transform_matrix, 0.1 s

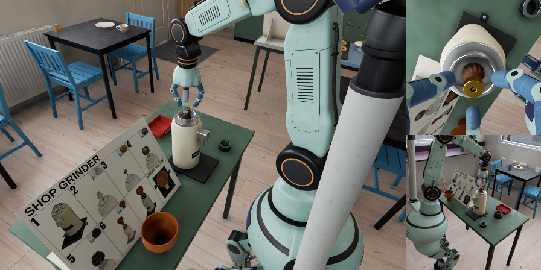R 382 -107 282, -1 0 -100, -100 9 1, 47, tips 0 -31 147, 27 16 146, -27 16 147. Base. Camera 35 508 742, 32 -70 -64, -89 -46 6
matrix: -0.088 -0.996 -0.010 0.382 -0.996 0.088 -0.004 -0.107 0.005 0.009 -1.000 0.282; gripper: 0.047; thumb: 0.000 -0.031 0.147; index: 0.027 0.016 0.146; middle: -0.027 0.016 0.147
base: 0.000 0.000 0.000

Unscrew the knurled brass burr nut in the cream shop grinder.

matrix: -0.087 -0.996 -0.010 0.382 -0.996 0.087 -0.003 -0.107 0.004 0.009 -1.000 0.275; gripper: 0.025; thumb: 0.000 -0.018 0.147; index: 0.017 0.009 0.146; middle: -0.017 0.009 0.147
